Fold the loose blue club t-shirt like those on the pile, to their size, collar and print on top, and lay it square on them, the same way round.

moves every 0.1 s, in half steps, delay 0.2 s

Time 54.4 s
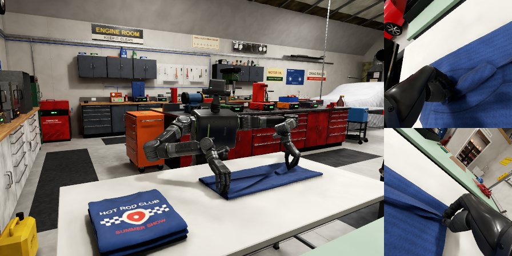C509 R536610516508599485545483412001t516539624i522554626m505555626r487553622l471556611e445579567 L640608594486598515434479573000t515457624i526444626m503446625r487447622l471444610e671552674

R499494506509500506500t499485500i500514499m500512500r501508498l502508499 L498494501504498505500t500516500i498488499m501487500r501492498l502492499
R496494505512500506500t500495500i500504500m500506500r501506499l501505499 L497494500504498505500t500506499i499495499m501494499r500493499
R495494504512500506500t500500501 L500494500506498505500m500497500
R496496505512500506500r500503500 L500494500506498505500t500499500r500497500
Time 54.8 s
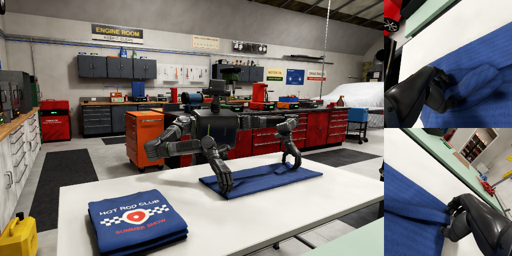C509 R536609517504600491546490412044t515516624i521577625m504574625r487573622l472576610e447577565 L640607594482597519434474571044t515484624i521424625m504425625r488427622l472422610e671552673

R496496505512500506500t500501500 L498494501506498505500
R496496505512500506500 L497494500505500504500i500501500
R496494505511500504500 L497494500505500504500
R496494505511500504500 L497496500505498506500
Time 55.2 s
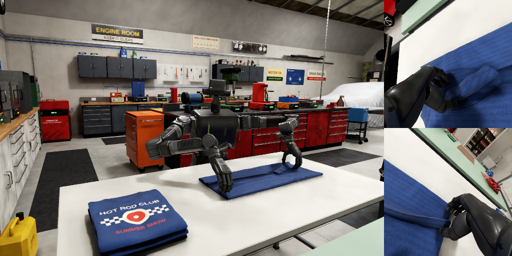C509 R535609518500600500546500411044t515517625i521576625m504576625r488577621l473579609e449575564 L640606594479595523434469569045t515483624i521423625m504423625r487423621l472422610e671551671

R496494505511500504500 L498496501505498506500
R498496504511500504500 L500496500505498504500
R498496504509500506500 L500494500504498502500
R497496502508500504500 L498494501502498503500
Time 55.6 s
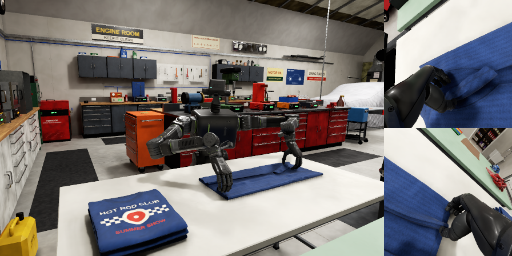C509 R534608519496600509546510412044t515517624i521576625m504576625r488577621l473579609e451574562 L640606594474593526435463567044t515483624i521424625m504423625r487423621l472422610e671551670

R497496502505500504500 L498496501502500503500
hold
hold
hold
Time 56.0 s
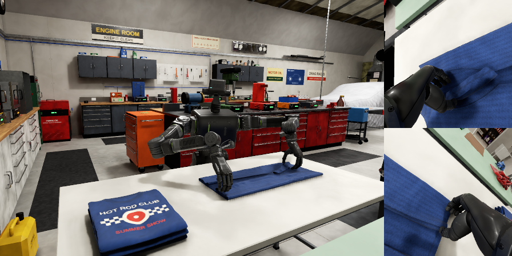C509 R534608519493599513546515412044t515517624i521576625m504576625r488577621l473579609e453573561 L640605594473592528436461566044t515483624i521424625m504423625r487423621l472422610e671550669

hold
hold
hold
hold
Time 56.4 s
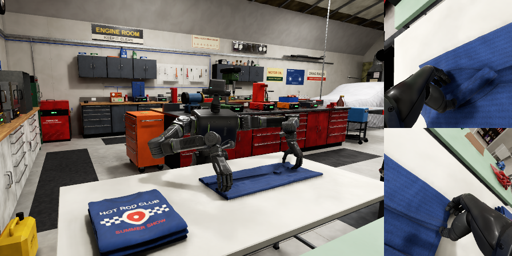C509 R534608519493599513546515412044t515517624i521576625m504576625r488577621l473579609e453573561 L640605594473592528436461566044t515483624i521424625m504423625r487423621l472422610e671550669

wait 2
R497490502 L487498482504498502500
R497482502499500498500 L475498463506496505500
R496478501498500497500 L469498458508496507500
R494480502496500498500 L469500465506496508500
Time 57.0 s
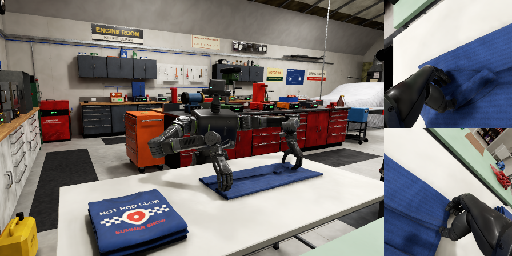C509 R534606520493599513546514412044t515517624i521576625m504576625r488577621l473579609e453572561 L638606590471591530436458564044t515483624i521424625m504423625r487423621l472422610e671550663

R495476504 L470498473505498506500
R495476504496500498500 L471498481504498505500e494488465
R496478501 L474498495504500505500
R494478502496500498500 L474498505502500503500
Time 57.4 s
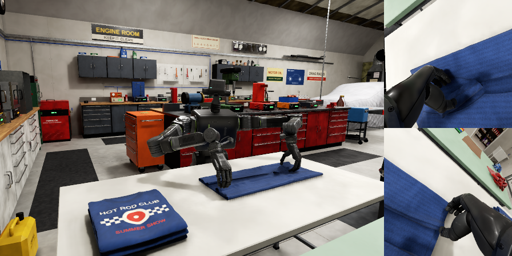C509 R533602520495599510546512412044t515517624i521576625m504576625r488577621l473579609e452571561 L632606584466588533436452561044t515483624i521424625m504423625r487423621l472422610e670548654

R494476502 L470498517504502502500
R494476502496500498500 L467498527
R494476499496500498500 L467498532501502502500
R494476499496500498500 L467498537502502503500
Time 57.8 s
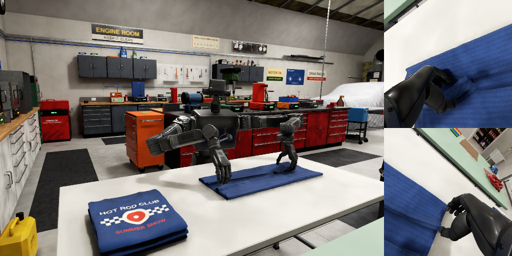C509 R532599519495600508546509412044t515517624i521576625m504576625r488577621l473579609e451569562 L627606586464587535438450560044t515483624i521424625m504423625r487423621l472422610e669547652

R493476500496500498500 L470498537502502503500
R493476500496500498500 L470498537502502503500
R493474500495500496500 L471498534502504503500
R492474499495500496500 L472498533
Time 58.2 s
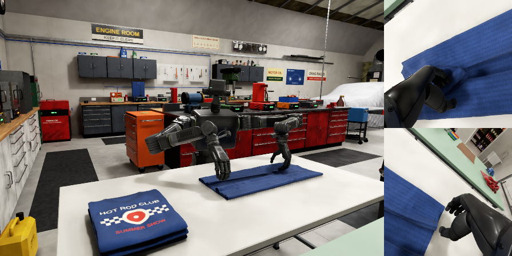C509 R531594519497600505546506411044t515517624i521576625m504576625r488577621l473579609e450568562 L620606593463586536439448560044t515483624i521424625m504423625r487423621l472422610e670548654

R492474499496500498500 L474498532504502502500
R492474499496500498500 L475496533504502502500
R492474499495500496500 L475496531502504503500
R490474497495500496500 L477494529502504503500
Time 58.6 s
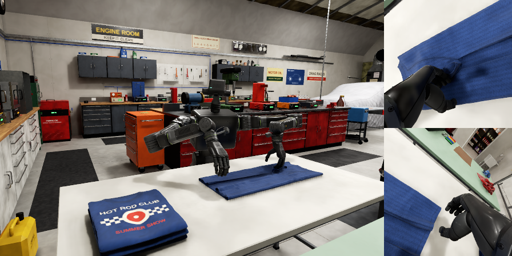C509 R530589518499600502546502411044t515517624i521576625m504576625r488577621l473579609e448566562 L614606601463584539442446560044t515483624i521424625m504423625r487423621l472422610e670548656

R490474497493500498500 L479494523502504503500
R489474498 L483492515501506502500
R489472498496500498500 L485488506501506502500
R489472498495500496500 L484482502503508500500e498486484
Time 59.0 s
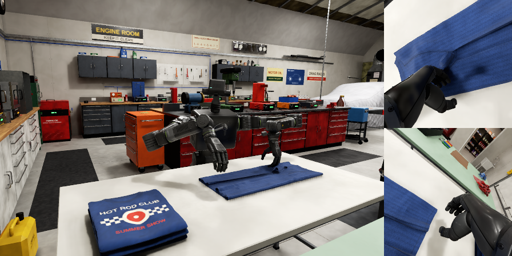C509 R528584517501600498546498411044t515517624i521576625m504576625r488577621l473579609e446564563 L610605605462583541445444562044t515483624i521424625m504423625r487423621l472422610e670548657

R489472498493500498500 L484474499500512500500e495482484
R488474497493500498500 L484468499500514500500e497484485
R489468496492500496500 L484460499500516500500e495482484
R489476498495500496500 L487462500500516500500e495484484
